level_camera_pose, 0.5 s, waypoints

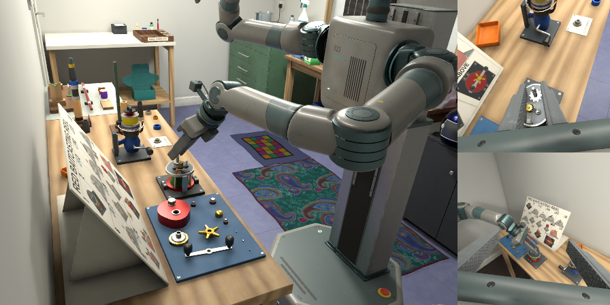R -32 78 1239, -28 42 -86, -90 20 39, 128. L -125 478 944, -51 78 35, 56 0 83, 26. Base. Camera 575, 2 45 89, 100 -5 0
R492520560472542414410520539128 L469619486449578535556500583026 B500500500

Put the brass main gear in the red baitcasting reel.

R492519560 L472608464440577521533500594058
